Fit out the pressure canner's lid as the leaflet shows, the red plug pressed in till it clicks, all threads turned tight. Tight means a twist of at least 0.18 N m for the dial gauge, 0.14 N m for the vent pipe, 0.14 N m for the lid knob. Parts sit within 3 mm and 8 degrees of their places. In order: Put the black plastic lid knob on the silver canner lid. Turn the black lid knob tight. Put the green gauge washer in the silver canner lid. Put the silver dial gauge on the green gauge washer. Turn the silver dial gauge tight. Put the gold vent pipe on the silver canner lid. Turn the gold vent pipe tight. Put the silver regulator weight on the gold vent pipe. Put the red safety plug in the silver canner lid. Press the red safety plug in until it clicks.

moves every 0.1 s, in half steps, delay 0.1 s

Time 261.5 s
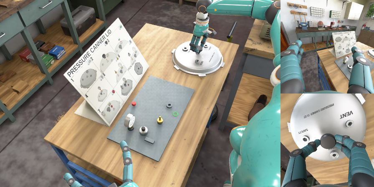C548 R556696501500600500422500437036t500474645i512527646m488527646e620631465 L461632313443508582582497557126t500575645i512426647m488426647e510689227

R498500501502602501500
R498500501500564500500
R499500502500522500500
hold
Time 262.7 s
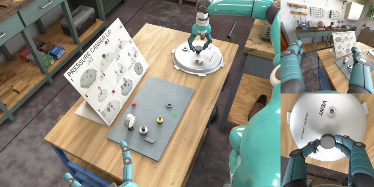C548 R556696501500600500400500502036t500473645i512526646m488527646e621630464 L460632313443508582582497557126t500575645i512426647m488426647e510689227

R499502502502482499500t500498500i500503500m500503500
R499502502500444500500t500497500i500504500m500504500
R498502501498404501500t500497500i500504500m500504500
R500500500498388499500t500497500m500502500
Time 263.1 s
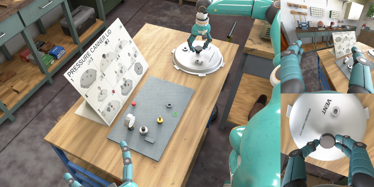C548 R555696501500600500402500480042t500470646i512529647m488529646e620631465 L460632313443508582582497557126t500575645i512426647m488426647e510689227

R500500500499384498500
R498500501500382500500i500501500
R500500500498382501500m500501500
R500500500498384499500
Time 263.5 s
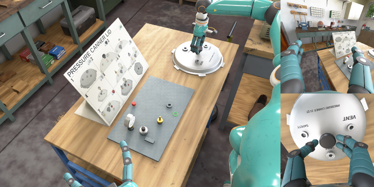C548 R555696501500600500452500412047t500467646i512531647m488531646e620631465 L460632313443508582582497557126t500575645i512426647m488426647e510689227

R498500501499384498500
R498500501500382500500
R499500498498382501500
R499500498498384501500
